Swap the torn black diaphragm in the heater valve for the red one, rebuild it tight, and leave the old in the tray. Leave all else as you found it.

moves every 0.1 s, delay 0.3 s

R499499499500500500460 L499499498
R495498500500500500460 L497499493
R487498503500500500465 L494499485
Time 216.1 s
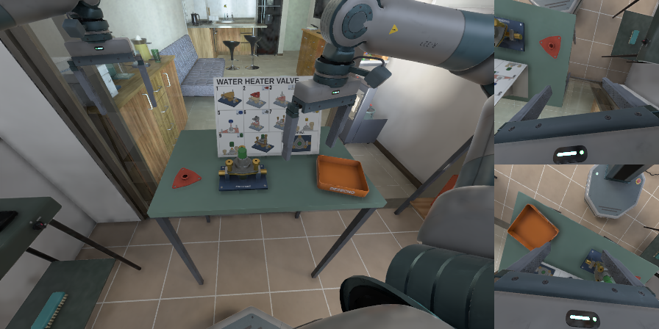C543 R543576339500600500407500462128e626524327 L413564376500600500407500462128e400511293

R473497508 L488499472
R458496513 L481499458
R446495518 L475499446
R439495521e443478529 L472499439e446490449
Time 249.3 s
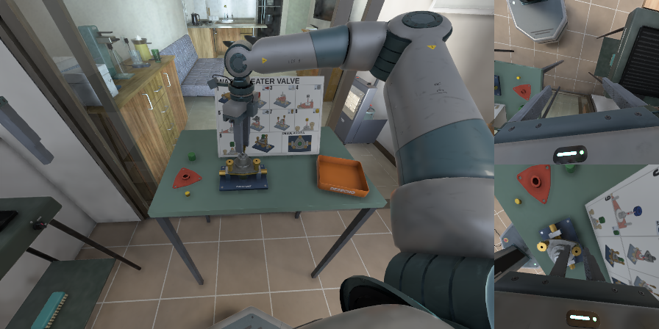C543 R499596368500600500565500576032e581517349 L384564310500600500407500462128e352510232

R501499499500581500500
R501499499500581500500e491480492
R501499499500581500500
R501499499500573500500
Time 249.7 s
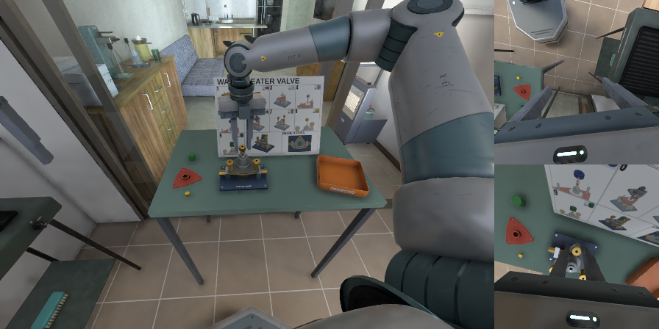C543 R499596368500600500600500499032e580512347 L384564310500600500407500462128e352510232

R501498499500533500500
R501498500501486500468
R501499500500448500500e502514507
R501500499500429500500
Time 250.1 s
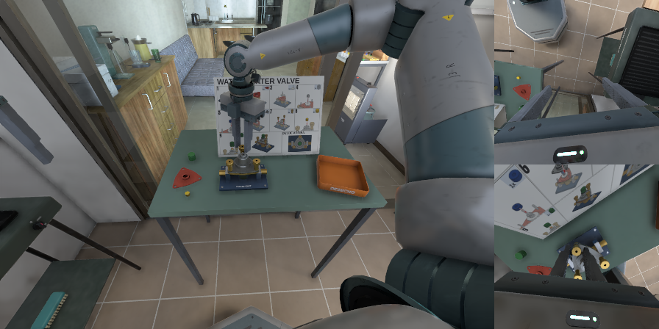C543 R499596368500600500567500425032e578506344 L384564310500600500407500462128e352510232

R501500499500421500500
R501499499500419500500
R501499499501419500500e504519508
R501499499500419500500
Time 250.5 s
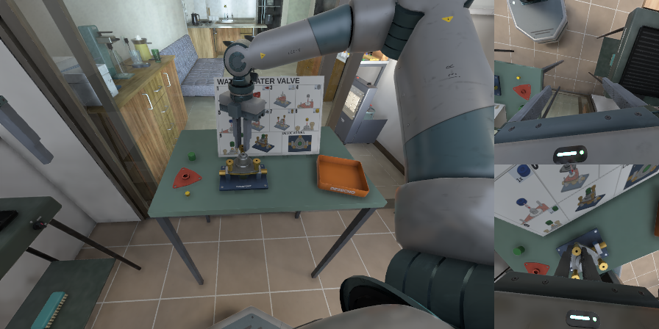C543 R499595368500600500593500464022e580510346 L384564310500600500407500462128e352510232

R501499499500419500500
R501499499500419500500e502518507
R501499500500419500500
R501499500500419500500
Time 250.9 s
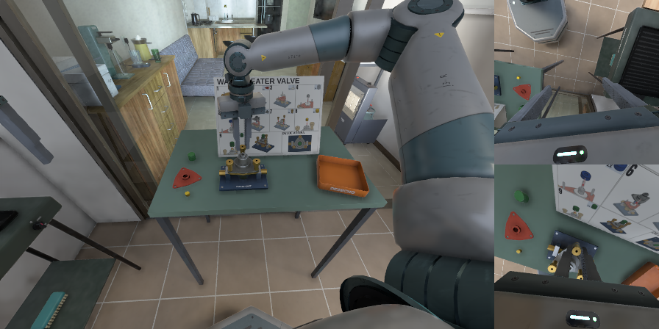C543 R499595368500600500588500548022e581516349 L384564310500600500407500462128e352510232

R501499499500419500500e500516506
R501498499500419500500
R501498499500419500500
R500498499500419500500e500513504
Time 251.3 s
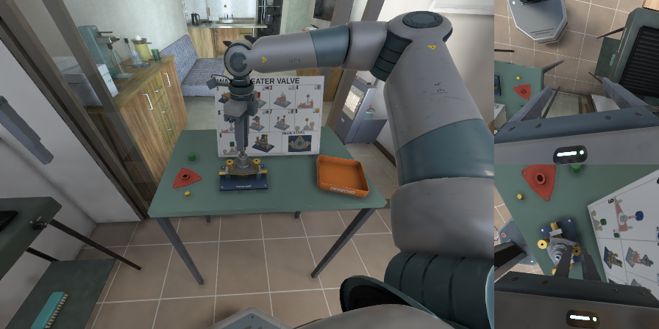C543 R499595368500600500520500598022e582521351 L384564310500600500407500462128e352510232

R501499499500418500500
R500499499500418500500
R501499499500419500500e499513504
R501498499500419500500
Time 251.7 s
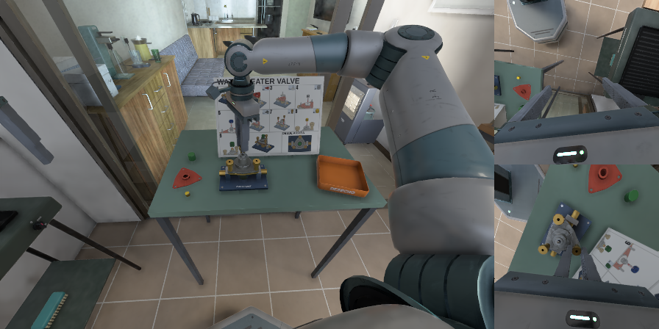C543 R499595368500600500438500579022e583525352 L384564310500600500407500462128e352510232

R501498499500419500500
R501499499500419500500e498512504
R501499499501419500500
R500499499501423500500
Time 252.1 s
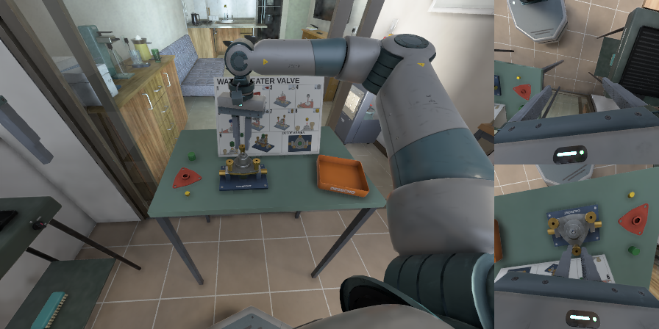C543 R499595368500600500400500503022e583529353 L384564310500600500407500462128e352510232

R500498499501443500500
R501498499500466500500
R501499499
hold
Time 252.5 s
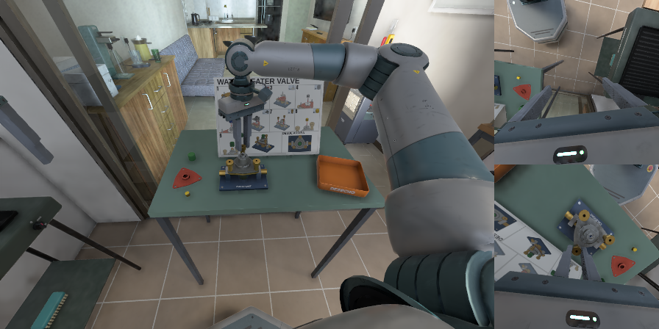C543 R499595368500600500432500427022e583533354 L384564310500600500407500462128e352510232

hold
hold
R501494499500504500500
R500489499500510500500e496492499
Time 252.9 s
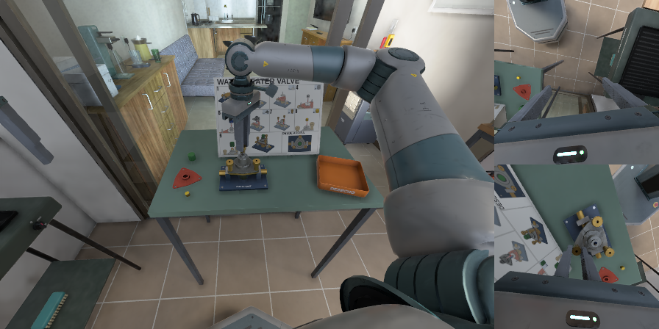C543 R499595368500600500448500415022e583534354 L384564310500600500407500462128e352510232

R499484500500522500500e495486498
R496483500500535500500
R486489500500551500500
R473496500500564500500
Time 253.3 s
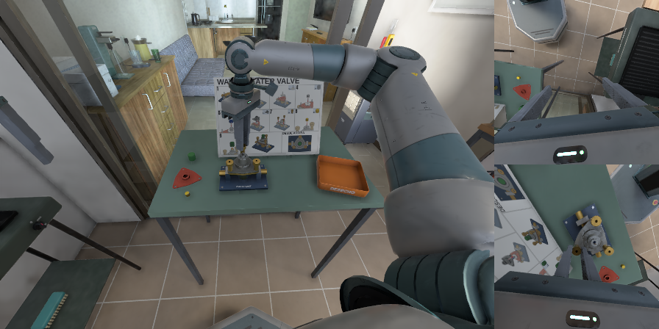C543 R499593368500600500441500420022e583532353 L384564310500600500407500462128e352510232

R459507501500572500500e457490505
R448516503500576500500e447492506
R443526503501577500500e442497506
R444532503501578500500e443503505
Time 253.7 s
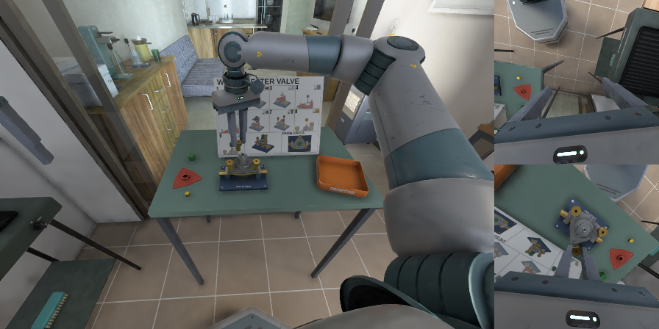C543 R492591369500600500405500468022e576528354 L384564310500600500407500462128e352510232

R452538502501578501500e450508504
R462540501501578501500e459510503
R476536500501577501500e472509502
R487530500501574501500e482506501
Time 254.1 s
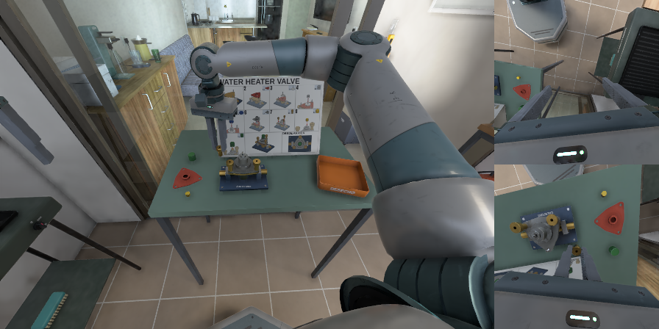C543 R475600370501600500412501548022e559527356 L384564310500600500407500462128e353510232

R495521500501566501500e490502500
R499514500500554501500
R500508499500536501500
R501505499
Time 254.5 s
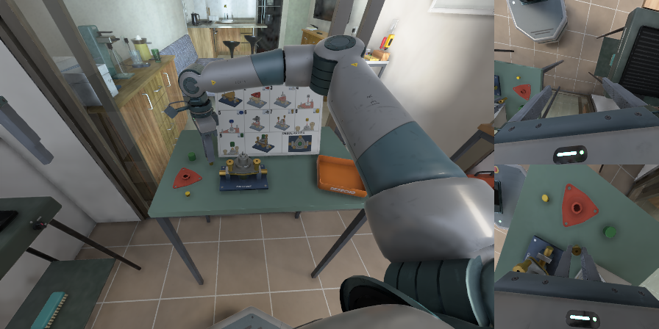C543 R469610370501600500473500596022e552529356 L384564309500600500407500462128e353510232

hold
hold
hold
R502501500
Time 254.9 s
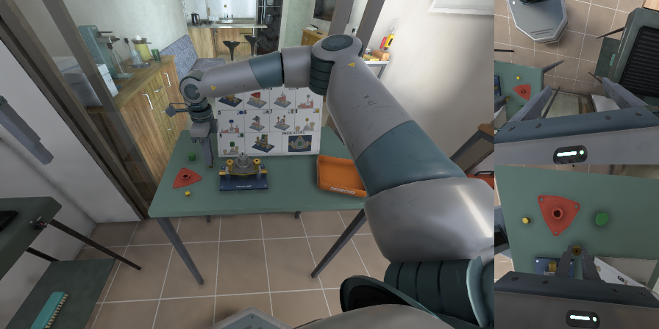C543 R468613370500600500504500600022e551529356 L384564310500600500407500462128e352510232

hold
hold
R501499499
hold
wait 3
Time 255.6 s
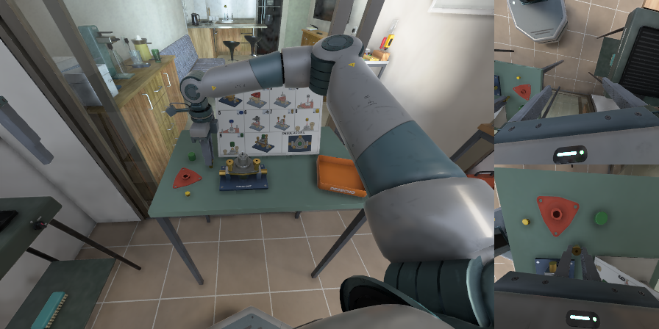C543 R468612370500600500505500600022e551529356 L384564310500600500407500462128e352510232

hold
hold
hold
R501499500500500500510
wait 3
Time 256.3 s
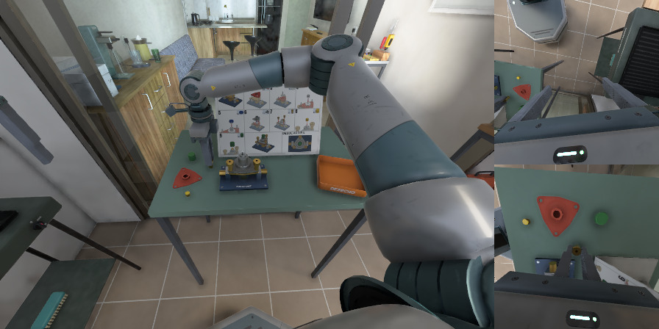C543 R468612370500600500504500600032e551529356 L384564310500600500407500462128e352510232

R501498499500503500500
R502491499500514500500
R503482498500529500500
R507469495500548500500
R512459489500562500500e509461487
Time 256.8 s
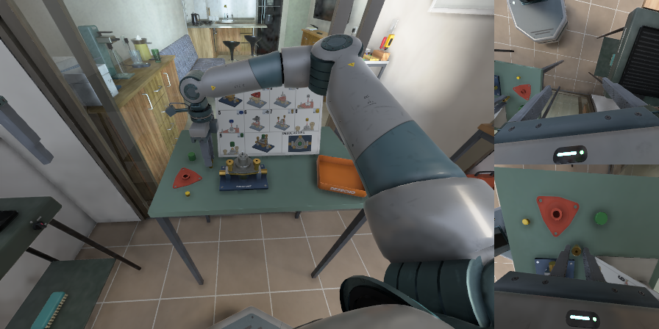C543 R468612370500600500506500600032e551528356 L384564310500600500407500462128e352510232

R521456480500570500500e517452483
R530458472500572500500e525449479
R537466465500572500500e532454479
R541473461500571500500e535458477
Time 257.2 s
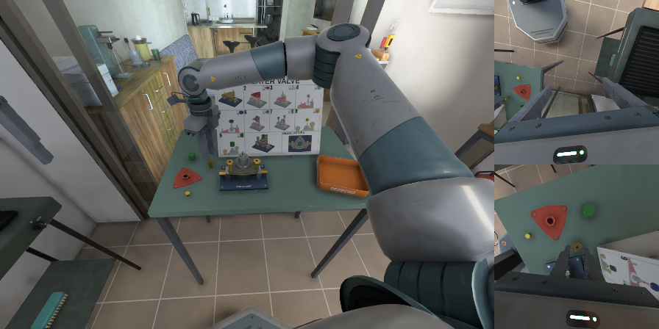C543 R470603368500600500553500585032e554518352 L384564309500600500407500462128e353510231

R540482461500572500500e533462477
R537490464499574500500e527465477
R528499472499576500500
R518507483499576500500
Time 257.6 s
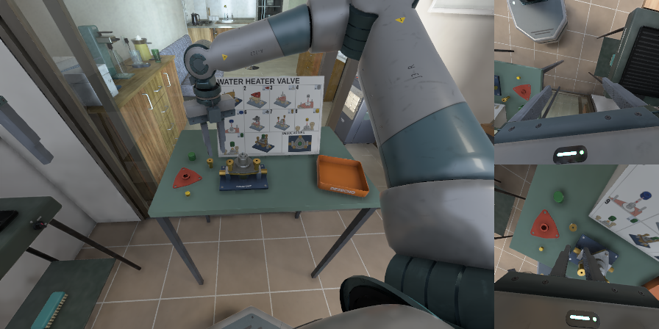C543 R481593358500600501597500525032e565503345 L384564310500600500407500462128e352510232

R509512491499569500500e495486491
R504512497499559500500e492492495
R502510498500541500500e492496498
R502506499500524500500
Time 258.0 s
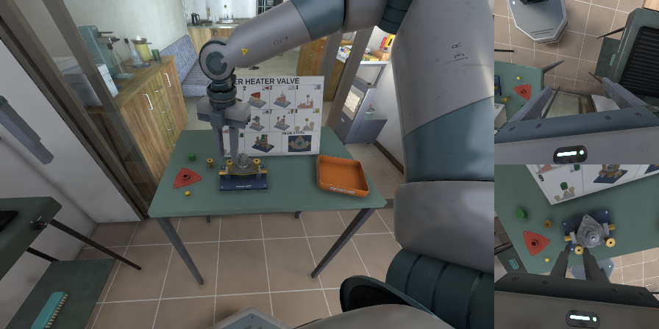C543 R489593350500600500585501447032e568495340 L384564310500600500407500462128e352510232

R501503499
hold
hold
hold
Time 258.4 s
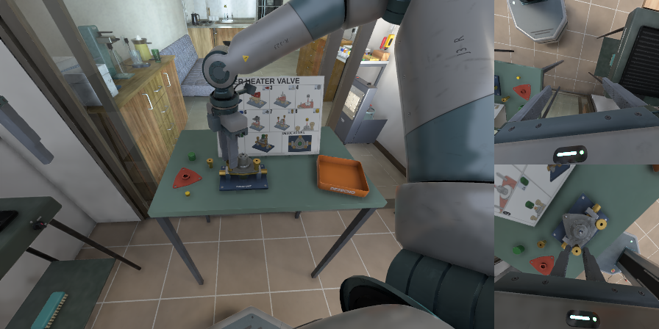C543 R489596350500600500554500416032e567493339 L384564310500600500407500462128e352510232

R501499500500499500468
hold
R501499499
hold
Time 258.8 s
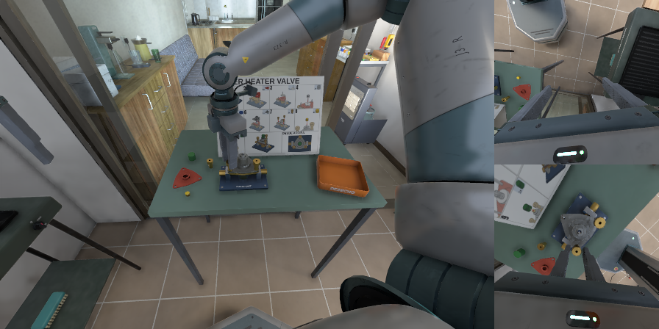C543 R489596350500600500553500415029e567494339 L384564310500600500407500462128e352510232

hold
R501499499500500500500
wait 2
R501499499500475500500
R501499499500450500500
R501499499500429500500
R501499499500420500500e509528517
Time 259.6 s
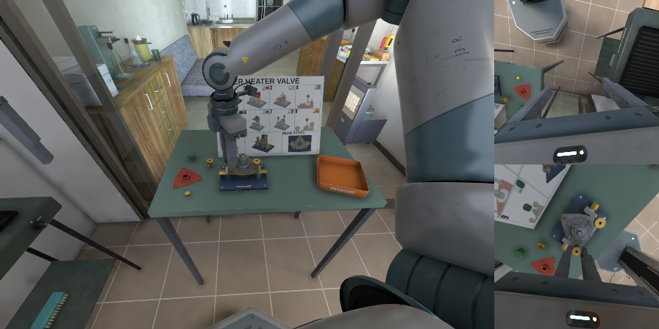C543 R489596350500600500556500417022e567494339 L384564310500600500407500462128e352510232

R501499499500418500500
R501499499500417500500
R501499499500417500500e506526513
R501499499500416500500
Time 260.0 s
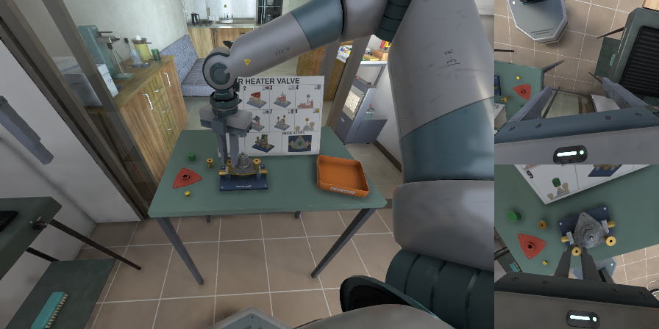C543 R489596349500600500598500481022e570502344 L384564310500600500407500462128e352510232

R501499499500416500500
R501499499500417500500e504523511
R501499499500418500500
R501499499500419500500
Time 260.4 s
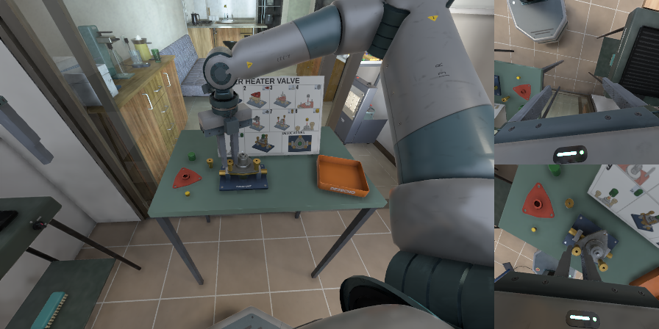C543 R489596350500600500576500565022e573510347 L384564310500600500407500462128e352510232

R501499499500420500500e502520508
R501499499500420500500
R501499499500420500500
R501499499500420500500e500519507
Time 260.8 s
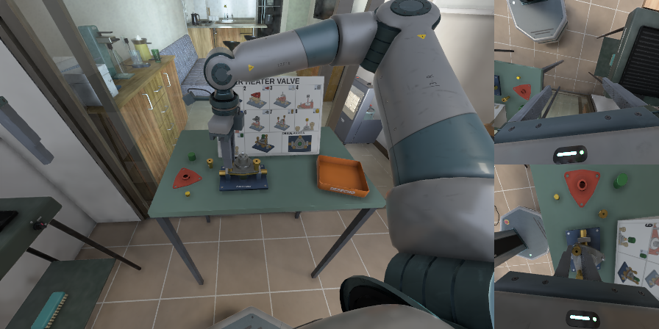C543 R489596349500600500499500600022e574517350 L384564310500600500407500462128e352510232

R501499499500420500500
R501499499500421500500e499515505
R501499499500421500500
R501499499500421500500
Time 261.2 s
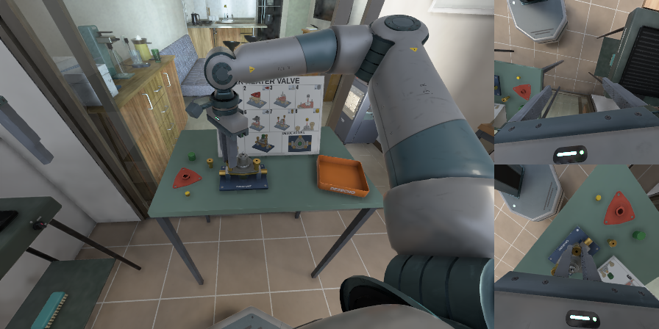C543 R489596350500600500424500565022e574522352 L384564310500600500407500462128e352510232

R501499499500420500500e498516505
R501499499500420500500
R501499499500420500500
R501499499500420500500e498514504
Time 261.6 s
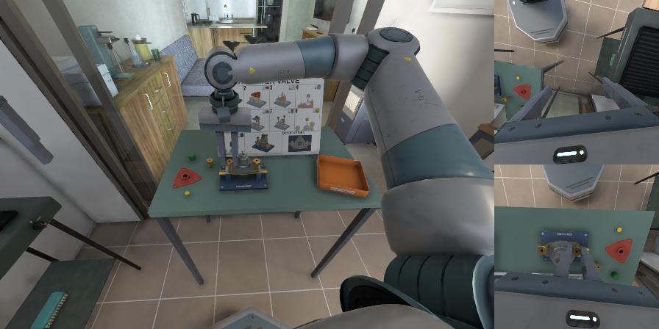C543 R489596349500600500401500486022e575527354 L384564310500600500407500462128e352510232

R501499499500429500500
R501499499500451500500
hold
hold
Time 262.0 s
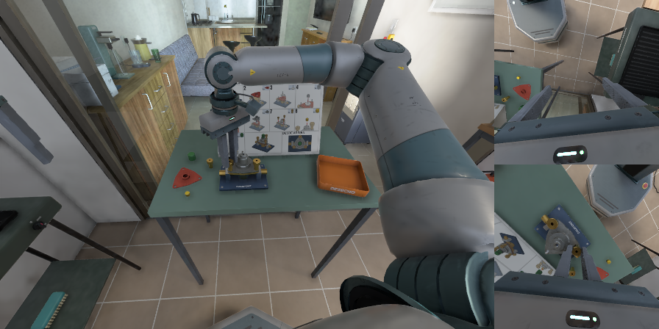C543 R489596349500600500445500416022e574531355 L384564310500600500407500462128e352510232

hold
hold
hold
R501499499500524500510
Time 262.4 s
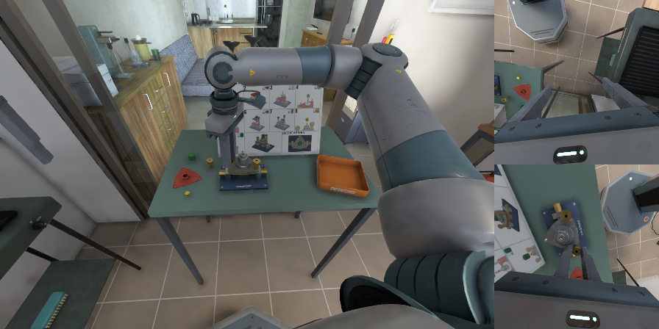C543 R489596350500600500465500406022e574532355 L384564310500600500407500462128e352510232

R501499499500547500500
R501499499500568500500e499488497
R501499499500576500500
R501499500500578500500
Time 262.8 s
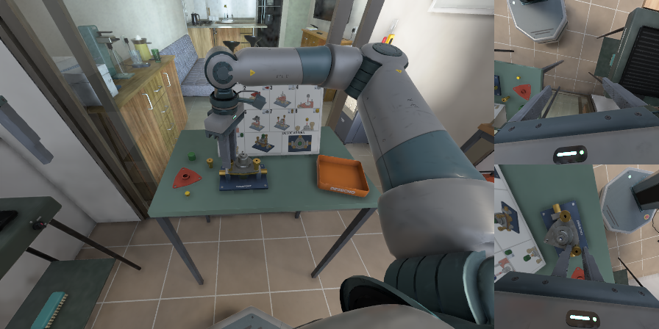C543 R489596350500600500449500414032e574532355 L384564310500600500407500462128e352510232

R501499500500579500500e499485496
R501499500500580500500
R501499499500580500500
R501499499500580500500e498484495
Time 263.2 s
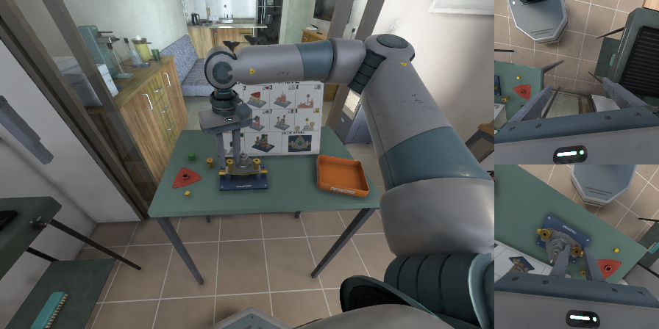C543 R490596350500600500402500478032e574527354 L384564310500600500407500462128e352510232

R501499499500580500500
R501499499500580500500
R501499499500580500500e498483494
R501499499500580500500
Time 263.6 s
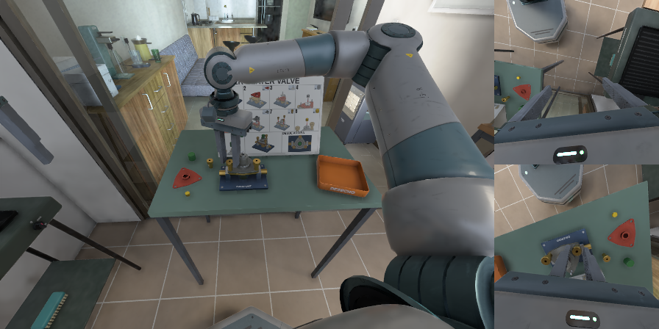C543 R490596350500600500420500560032e574522352 L384564310500600500407500462128e352510232

R500499500501580500500
R500499499501580500500e496481493
R501499499501579500500
R501499499500579501500e496479491
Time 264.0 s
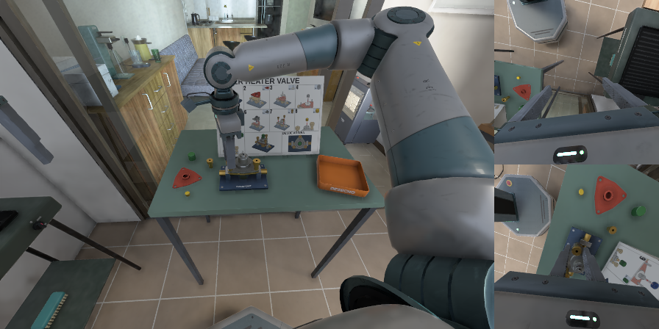C543 R489596350500600500493500600032e574517351 L384564310500600500407500462128e352510232

R501499499500579501500
R501499500500580501500
R501499500500580500500e492479490
R501499499500580500500
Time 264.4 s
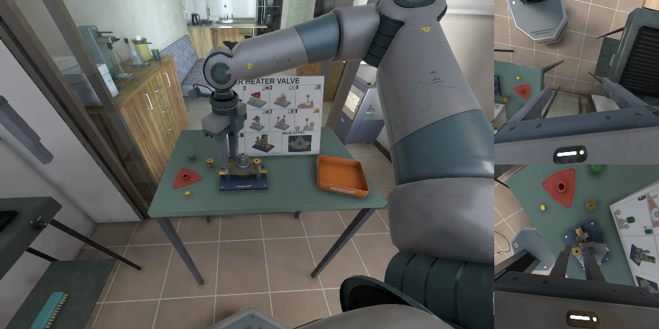C543 R489596350500600500570500571032e573510348 L384564310500600500407500462128e352510232

R501499499500580500500
R501499499500580500500e489475487
R501499500500580500500
R501499500500580500500
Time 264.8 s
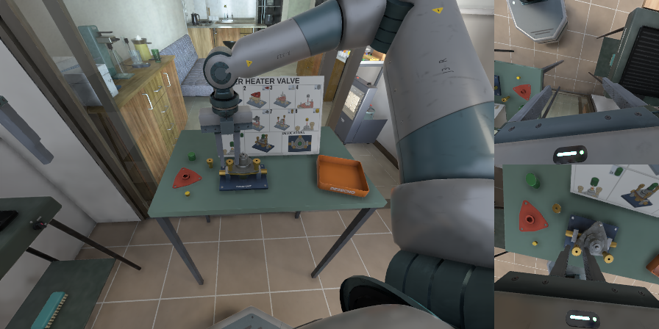C543 R489596350500600500600500494032e571503344 L384564310500600500407500462128e352510232

R501499500500576500500
R501499499500556500500
R501499499500533500500
hold
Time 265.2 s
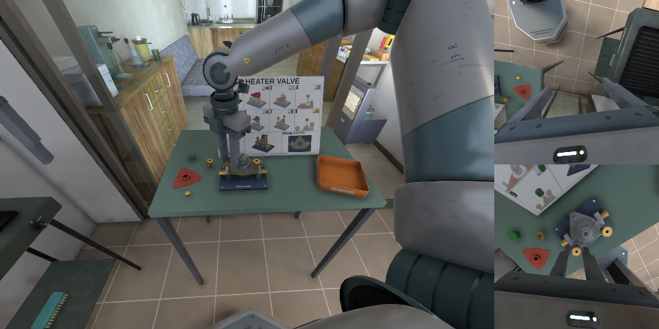C543 R489596350500600500561500421032e568495340 L384564310500600500407500462128e352510232

hold
hold
hold
hold
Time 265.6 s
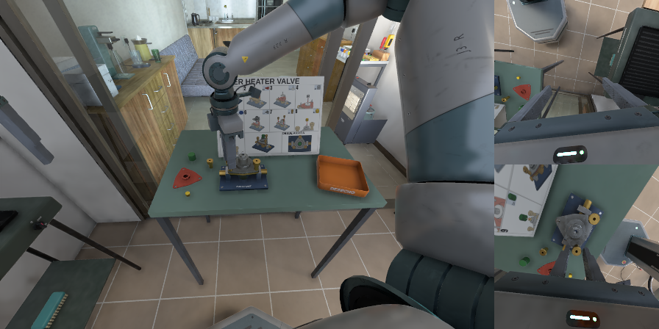C543 R489596350500600500536500407032e566493338 L384564310500600500407500462128e352510232

R501499499500476500468
R501499499500452500500e506517511
R501499500500432500500
R502499500500423500500
R501499500500421500500
